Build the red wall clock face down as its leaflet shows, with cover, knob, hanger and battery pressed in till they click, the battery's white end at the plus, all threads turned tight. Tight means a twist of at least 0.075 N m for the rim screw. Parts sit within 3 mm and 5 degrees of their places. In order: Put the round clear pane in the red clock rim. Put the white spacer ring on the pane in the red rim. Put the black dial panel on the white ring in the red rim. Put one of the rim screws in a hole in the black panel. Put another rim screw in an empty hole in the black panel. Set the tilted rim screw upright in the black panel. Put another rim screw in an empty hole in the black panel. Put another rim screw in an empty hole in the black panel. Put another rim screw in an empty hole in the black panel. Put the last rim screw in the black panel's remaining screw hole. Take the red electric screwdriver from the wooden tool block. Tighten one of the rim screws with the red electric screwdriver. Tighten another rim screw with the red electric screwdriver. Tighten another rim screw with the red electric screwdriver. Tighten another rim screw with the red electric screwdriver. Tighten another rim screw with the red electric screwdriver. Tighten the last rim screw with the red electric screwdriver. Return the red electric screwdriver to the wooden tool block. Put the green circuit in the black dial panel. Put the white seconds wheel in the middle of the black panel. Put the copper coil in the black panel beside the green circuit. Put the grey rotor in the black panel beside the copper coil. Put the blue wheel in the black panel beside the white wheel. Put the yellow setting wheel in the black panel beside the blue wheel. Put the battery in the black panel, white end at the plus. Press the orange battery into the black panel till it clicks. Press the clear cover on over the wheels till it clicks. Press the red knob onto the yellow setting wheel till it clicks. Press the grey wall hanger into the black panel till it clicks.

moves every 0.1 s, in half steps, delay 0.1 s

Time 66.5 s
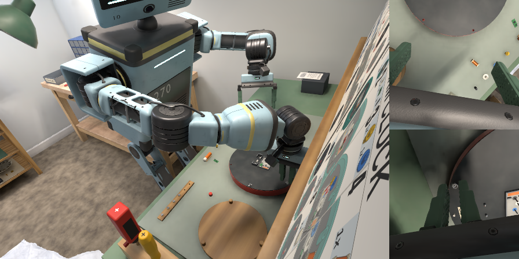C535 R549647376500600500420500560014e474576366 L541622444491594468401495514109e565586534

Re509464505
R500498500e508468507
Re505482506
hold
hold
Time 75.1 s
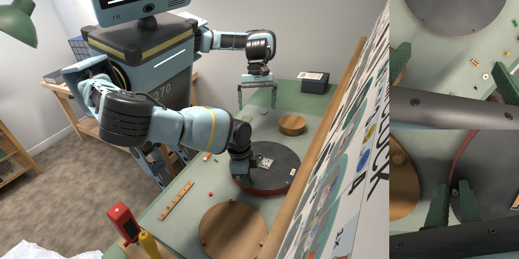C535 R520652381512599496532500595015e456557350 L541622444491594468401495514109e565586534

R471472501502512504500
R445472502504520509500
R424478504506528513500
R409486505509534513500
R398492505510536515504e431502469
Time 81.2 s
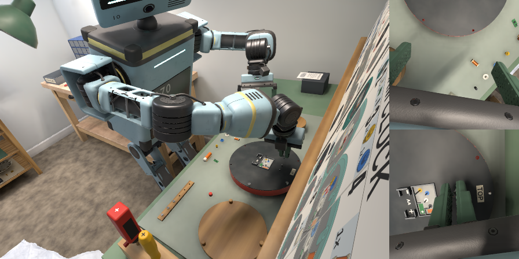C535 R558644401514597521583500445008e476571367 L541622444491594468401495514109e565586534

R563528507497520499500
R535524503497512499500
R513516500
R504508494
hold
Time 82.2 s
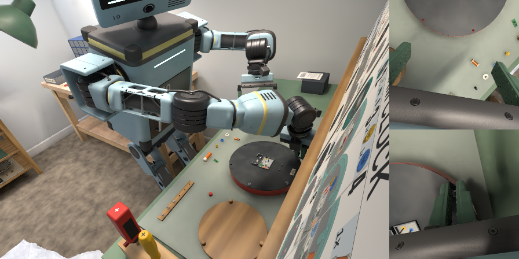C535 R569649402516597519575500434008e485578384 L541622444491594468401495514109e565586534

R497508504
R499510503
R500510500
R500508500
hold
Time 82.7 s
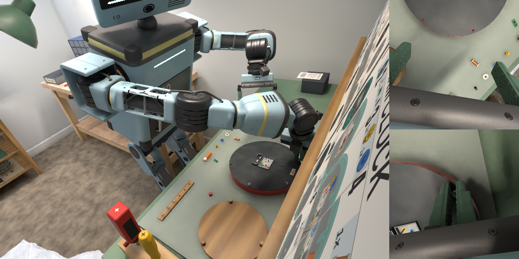C535 R568652402513597520575504434008e487580387 L541622444491594468401495514109e565586534

hold
hold
R500500500501500502507
hold
hold
hold
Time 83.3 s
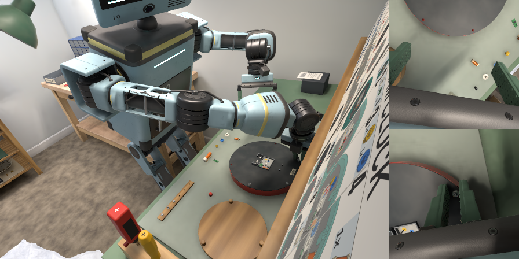C535 R568652403512597521575505434015e487580388 L541622444491594468401495514109e565586534

R500496500 L499506507504500498500
R500490500 L499518521512500497500
R490482498500492500500 L501534542522500494500
R475474494498480501500 L503550565533502490500
R452470488498464501500 L502556572537502489500
R426476485496446502500 L502548564532500489500
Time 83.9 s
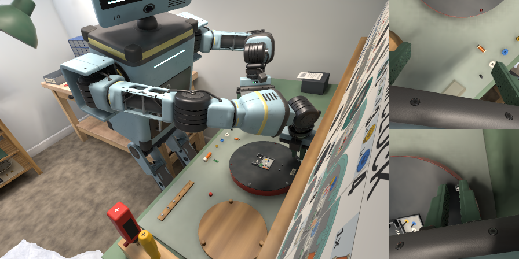C535 R566648402511597521580504440015e485578383 L541629453495598483401497514109e565587535

R408486480496432502504 L500532545523500493500
R401494479496426502500 L500516522512500497500
R397498477495424503500e449476436 L499506507
R397500477494422501500 L499502503502500499500
R397500477496422500500 L500500500
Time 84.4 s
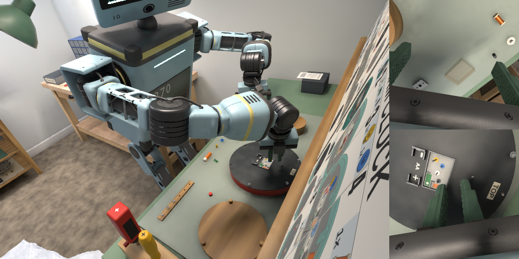C535 R543645397498598519600502496019e473571364 L541637463500600500401500514109e565588536

R397500477497422499500
R399500476497422499500
R401502475496422497500
R401500475496422497500
R402500477496424497500
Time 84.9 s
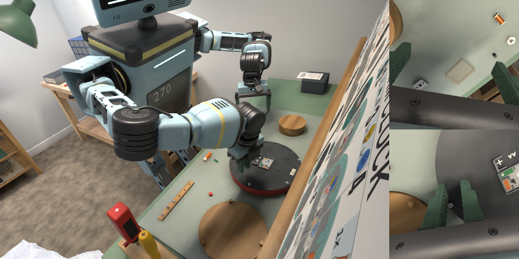C535 R516645390491599509577501563019e456567350 L541637463500600500401500514109e565588535

R402500477498424496500e430482465
R402500477500424496500e422482469
R403500479500422496500
R404500478500424496500
R405502479503424496500
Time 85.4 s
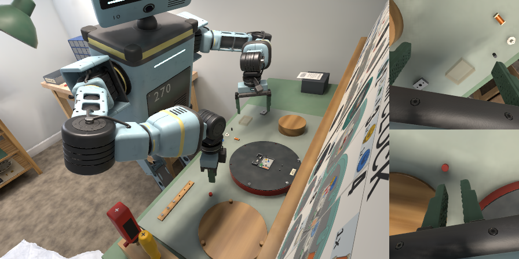C535 R487645383493600499509501600019e431563339 L541636463500600500401500514109e564588535

R405500479503424496500
R406508481505424496500e394500492
R412520483505424496500
R424530486505432496500e398526505
R442538491503444496500e418536509
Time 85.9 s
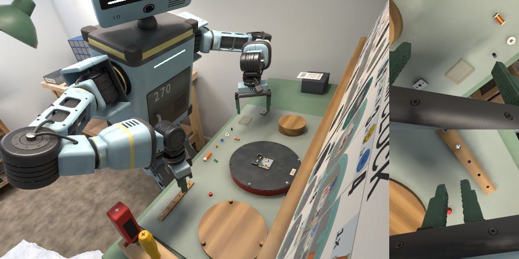C535 R464647378498600499447500585019e407563337 L541637463500600500401500514109e565588535

R463536492502462499500e451530509
R482526495500482500500e478520504
R495514498500494500500e490514503
Re496506502
hold
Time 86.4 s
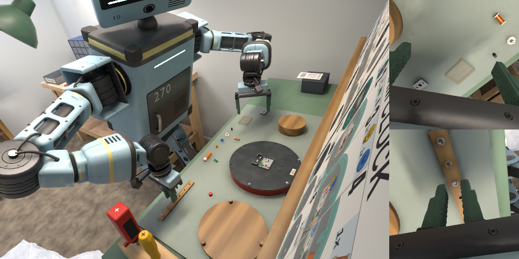C535 R455655376500600500424500565019e394570338 L541637463500600500401500514109e565588535

hold
R500502500
hold
hold
R498504501
R497510499
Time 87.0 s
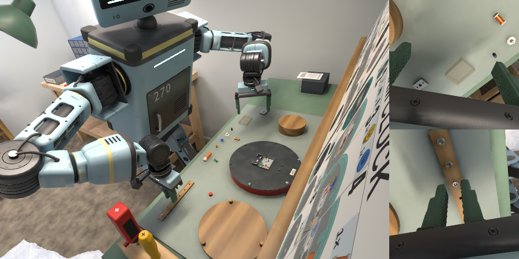C535 R455655376500600500425500566019e394570339 L541637463500600500401500514109e565588535

R497518499
R500522500
R500520500
R499516498
hold
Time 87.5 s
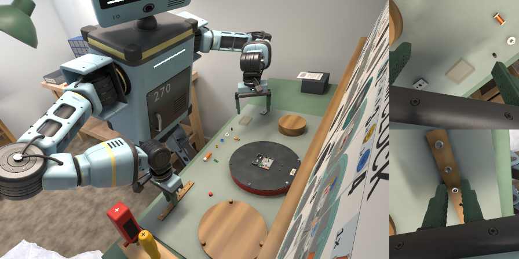C535 R455659376500600500425500566019e396572338 L541637463500600500401500514109e565588535

R500502500
R501500502500500500496
hold
R500500500500500500496
hold
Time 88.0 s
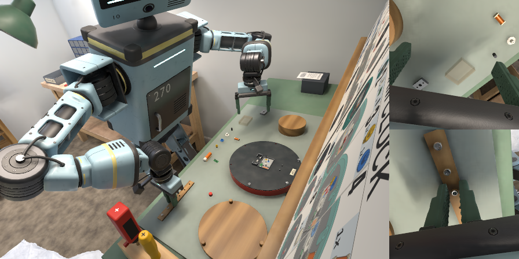C535 R455660376500600500425500566015e396573338 L541637463500600500401500514109e565588535

R500500500500500500497
hold
R500500500500500500497
hold
hold
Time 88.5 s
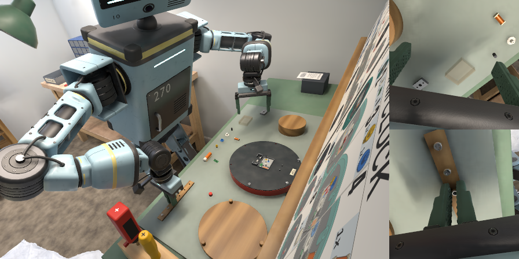C535 R455660376500600500425500566008e396573338 L541637463500600500401500514109e565588535

R500494500
R502486499
R504472500
R509458505
R524446513
R543442519e548474490
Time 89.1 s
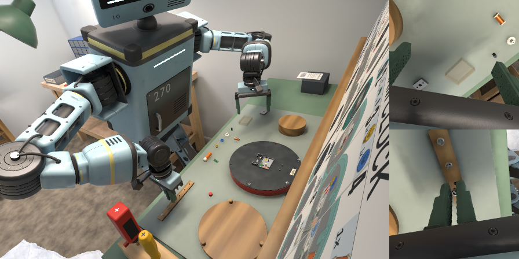C535 R456654376500600500425500566008e395571339 L541636463500600500401500514109e565588535

R561452530e583474488
R578466537
R587480542
R592494546
R593500548
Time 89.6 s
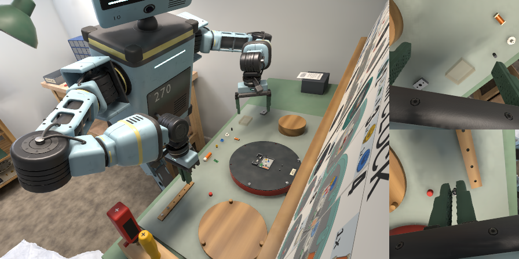C535 R473643385500600500425500566008e417566337 L541636463500600500401500514109e565588535

R594500546500500500500e613498527
R594500546e606498535
R594500547e598502541
R594502547e591506545
R594502546
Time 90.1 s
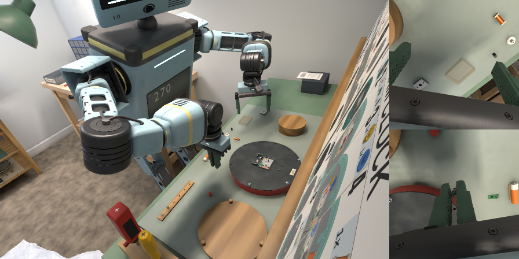C535 R498643398499600500425499566008e447566345 L541636463500600500401500514109e565588535

R594500546
R596498546
R594502547499500498500
R594502546
R594500546
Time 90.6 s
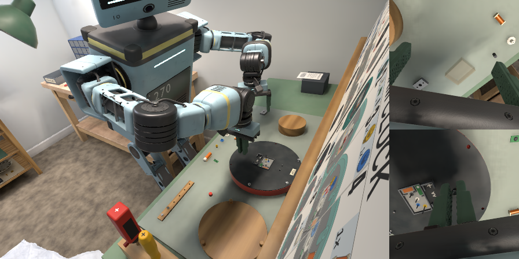C535 R524643411499600500425499566008e469569360 L541637463500600501401500514109e565588535

R594502546
R591508545
R585516541
R569522533
R550526525
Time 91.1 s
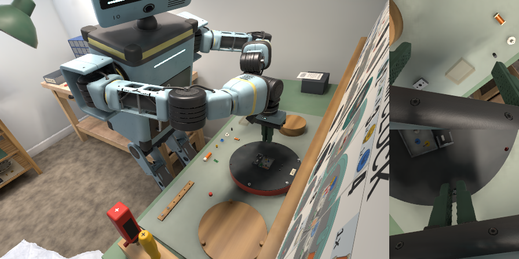C535 R548645424499600501425499566008e485574382 L541637463500600501401500514109e565588535

R528522511
R510516502
R504508498
R502504499499500498500
hold
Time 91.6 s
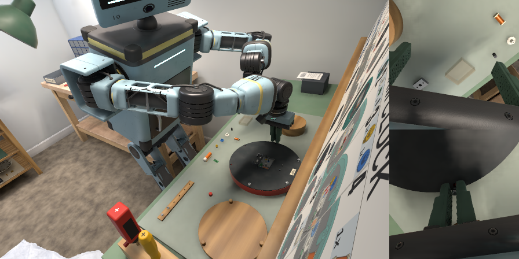C535 R555650427499600501425499566008e489578392 L541636463500600500401500514109e565588535

R499500498
hold
R498504496
R498506496
R497510499
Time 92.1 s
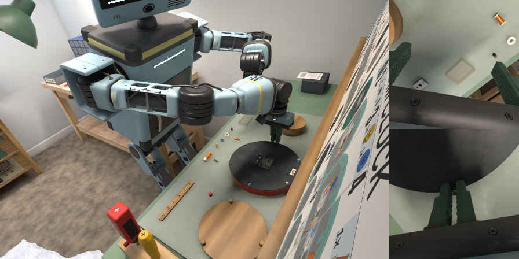C535 R555650427500600500425500566008e489578391 L541637463500600500401500514109e565588535

R499510498
R500510500
R500508500
hold
hold
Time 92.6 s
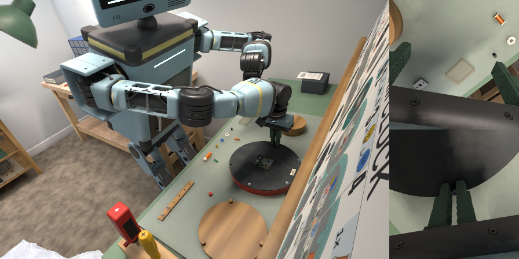C535 R555653427500600500425500566008e488579392 L541637463500600500401500514109e565588535

hold
R500500500500500500507
hold
hold
R500500500
R500496500 L505500506
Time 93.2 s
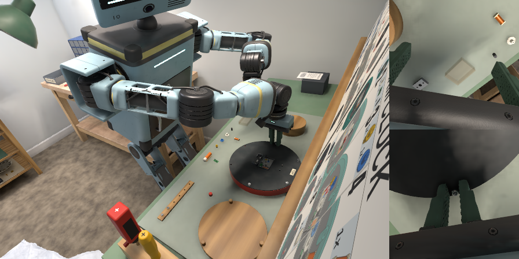C535 R555653427500600500425500566015e488579392 L541637463500600500401500514109e565588535

R500490500 L513500518
R494482496500498500500 L524500535
R481474489500496500500 L534498548
R461472479500492500500 L534498548498500501500
R439476467500486500500 L527500538
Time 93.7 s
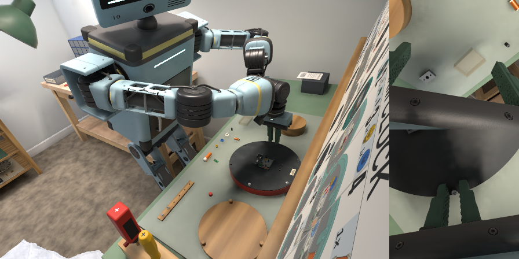C535 R552648425500600500423500564015e487577388 L547636471500600500401500514109e563586544

R423484457501484502500e458472418 L518500523
R412490452501482502500
R407496450501480502504
R407500450501480502500
R407502450501480502500
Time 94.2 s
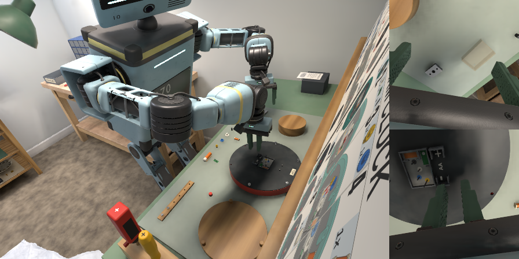C535 R530645413501600500414501551019e475570367 L550636475500600500401500514109e561584551

R407500450501480502500
R407500450501480502500
R407500450499480503500
R407500452499480503500
R407500452501482502500e411486454
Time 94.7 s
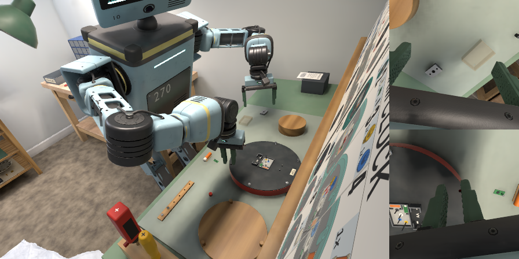C535 R503645398500600500405500532019e450568346 L550636475500600500401500514109e561584551

R407500450501482502500
R409500451500480500500
R409500451500480500500
R409500451501480502500
R409500451501480502500
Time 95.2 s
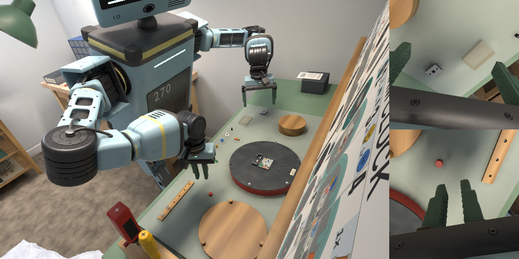C535 R481645386501600500401501516019e428566338 L550636475500600500401500514109e561584551

R410504453500482500500e380496496
R413510454500482500500e383500506
R418520455500482500500e387510515
R429532464501484502500e409514518
R447538473499486503500
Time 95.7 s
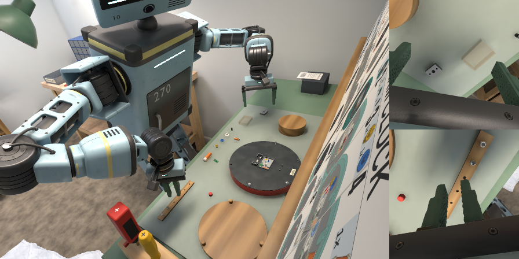C535 R457648373501600500400501499019e395566338 L550636475500600500401500514109e561584551

R467536483498490501500
R484524490
R496512495
hold
R500502500
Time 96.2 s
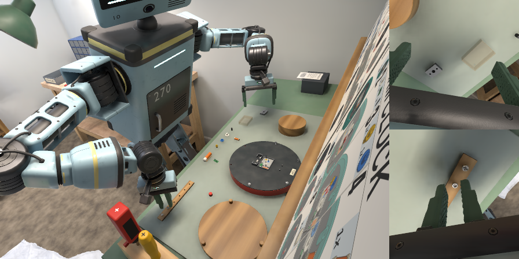C535 R451655369501600500400501493019e386569341 L550636475500600500401500514109e561584551

hold
hold
R501504502
R501510502
R498518501501500502500
R498522501
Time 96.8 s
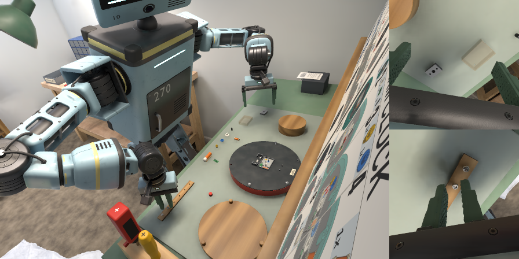C535 R451656370500600500400500493019e387569340 L550636475500600500401500514109e561584551

R500520500
R502514499
R500508500
hold
hold
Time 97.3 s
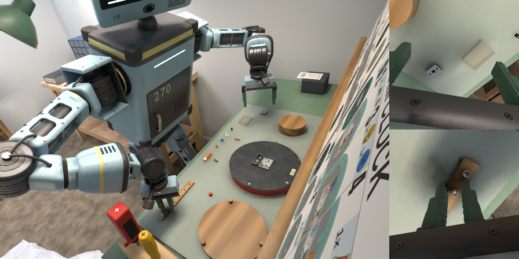C535 R451660370500600500400500493019e389571340 L550636475500600500401500514109e561584551

R500500500502500499496
hold
R500500500500500500496
hold
R501500502500500500497
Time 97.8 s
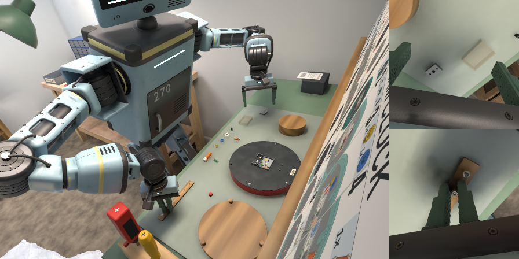C535 R451660370500600500400500493011e389571340 L550636475500600500401500514109e561584551

hold
R500500500500500500497
hold
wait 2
R500492500
R502484499
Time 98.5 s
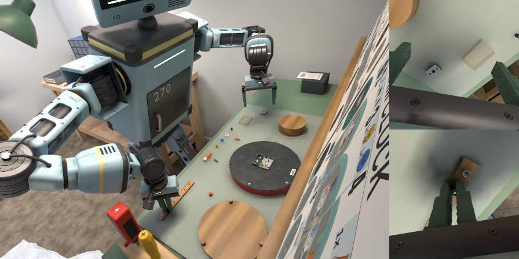C535 R451660370500600500400500493008e389571340 L550636475500600500401500514109e561584551

R506468504
R511454508
R526442521
R544440534
R561452548
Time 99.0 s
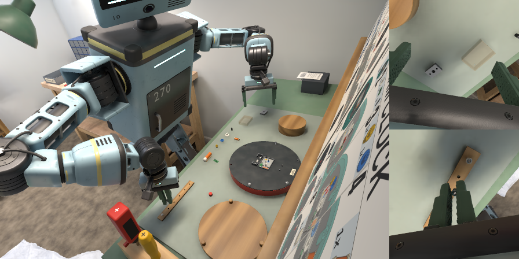C535 R454651372500600500400500493008e389568340 L550636475500600500401500514109e561584551

R573470558
R583486564e636490491
R586496567e642494504
R586500567e635500516
R585500570500500500500e629504526
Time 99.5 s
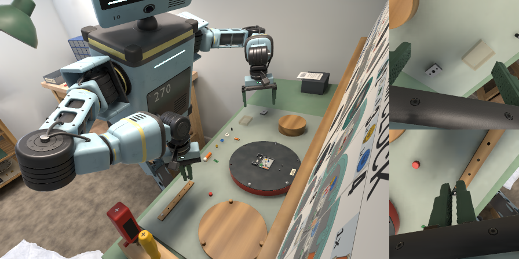C535 R474643388500600500400500493008e420565337 L550636475500600500401500514109e562584551

R585502570e622506536
R586502567499500498500
R586500567
R585500570
R587500569
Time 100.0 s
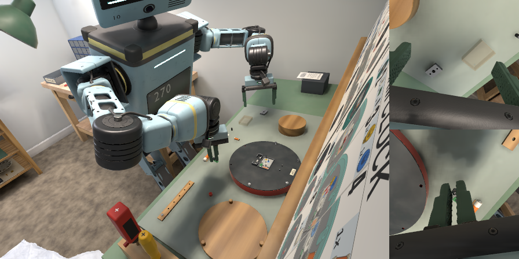C535 R497643407500600500400500493008e452567348 L550636475500600500401500514109e561584551

R586502567e584506566
R584510566
R580516563499500498500
R566524552
R549528536
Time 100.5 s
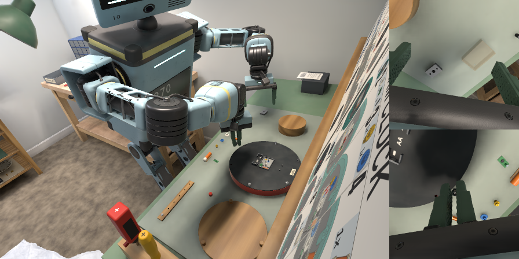C535 R521645427499600500400499493008e477572369 L550636475500600500401500514109e561584551

R527524518
R510516506
R503508501
hold
R500500500
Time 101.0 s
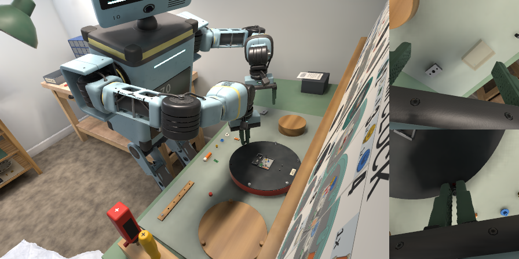C535 R526650431500600500400500493008e480575373 L550636475500600500401500514109e561584551

hold
hold
R500504496
R502506495
R500510496
R499510498
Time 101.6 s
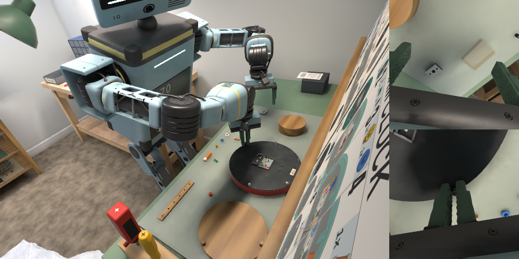C535 R527651430500600500400500493008e479575373 L550636475500600500401500514109e561584551

R500510500
R500508500
hold
R500502500
hold
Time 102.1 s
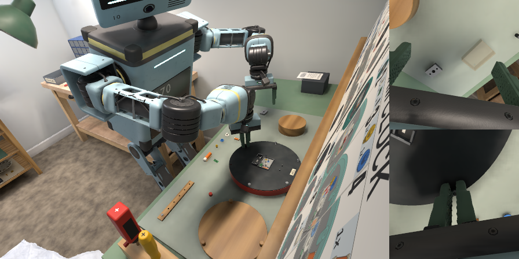C535 R526653430500600500400500493008e479576373 L550636475500600500401500514109e561584551

hold
R500500500500500500507
hold
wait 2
R500498500
R500492500
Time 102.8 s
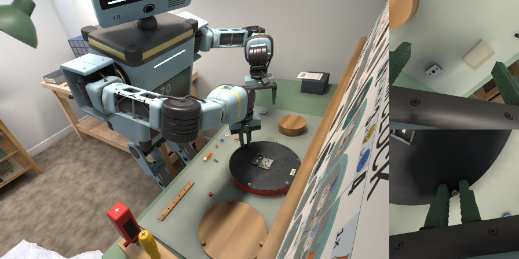C535 R527653430500600500400500493015e479576373 L550636475500600500401500514109e561584551

R493480495
R479470484
R461468466
R440474449
R425484439500500500504
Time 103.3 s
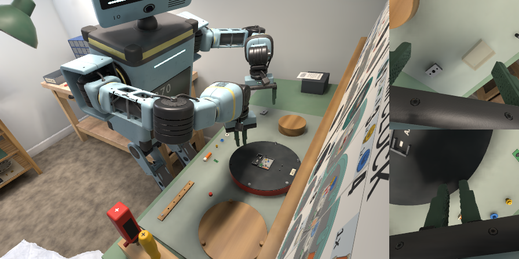C535 R520647425500600500400500493015e476573368 L550636475500600500401500514109e561584551

R418492433e428480430
R413498431501500502500e421482434
R413498431
R415500430
R415500430
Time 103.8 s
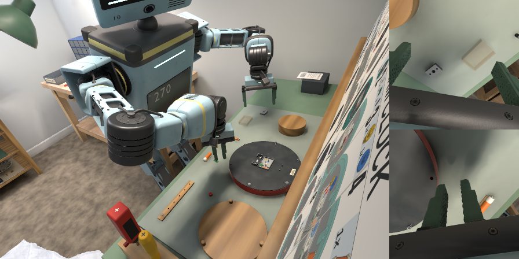C535 R498645407501600500400501493019e455568349 L550636475500600500401500514109e561584551

R415500430
R415500430
R414500433e379490472
R416500432e373490482
R416500432e364494491
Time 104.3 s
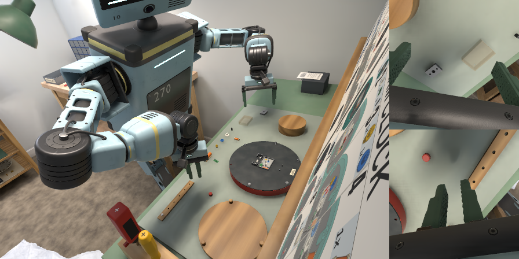C535 R475645387501600500400501493019e425567338 L550636475500600500401500514109e561584551

R415502430501500502500e362500505
R418508433e365506515
R422518436e376508525
R431532445
R448538457
